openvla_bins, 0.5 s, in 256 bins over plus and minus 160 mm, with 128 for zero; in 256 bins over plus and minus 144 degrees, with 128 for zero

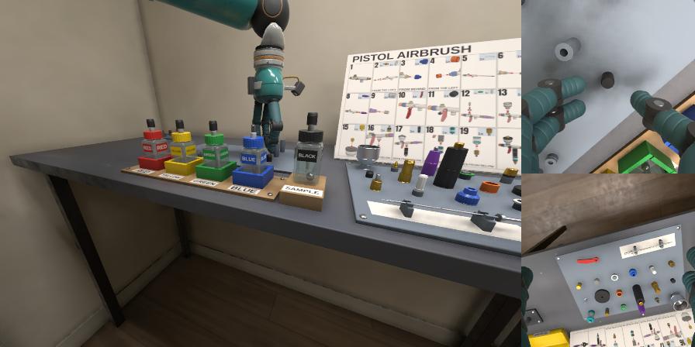R 245 -148 4, 0 94 35, -83 -20 53, 126, tips 0 -75 146, 12 74 147, -12 74 147. L 15 -69 397, 0 94 34, 29 33 -90, 38, tips 0 28 146, 12 -27 147, -12 -27 147. Base. Head 34 20. Camera 122, 0 -94 -35

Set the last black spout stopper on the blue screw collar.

128 128 128 128 128 128 255 128 128 128 128 128 128 128 128 128 128 140 133 128 128 128 51 128 123 128 128 134 128 128 134 128 128 128 128 128 128
